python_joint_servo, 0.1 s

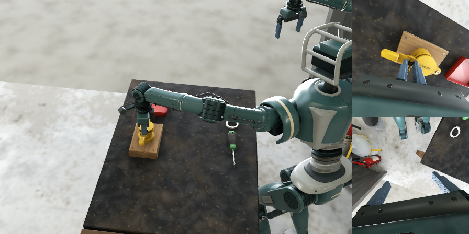R joints 152 20 -120 80 -35 100 -132, 402 -109 1215, 0 0 -100, 0 100 0, 110. L joints -8 119 -18 69 -51 78 37, 347 649 982, 1 -2 -100, 90 -44 2, 14. Torso joints 323. Base. Camera -790 1152 2204, 64 -37 -68, -48 -88 2
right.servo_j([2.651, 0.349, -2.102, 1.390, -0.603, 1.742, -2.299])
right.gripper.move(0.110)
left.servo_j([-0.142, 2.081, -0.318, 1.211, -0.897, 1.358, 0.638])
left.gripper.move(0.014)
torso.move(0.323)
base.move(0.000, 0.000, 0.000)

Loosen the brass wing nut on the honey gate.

right.servo_j([2.650, 0.345, -2.102, 1.387, -0.603, 1.743, -2.299])
left.servo_j([-0.173, 2.115, -0.348, 1.202, -0.843, 1.319, 0.931])
left.gripper.move(0.028)
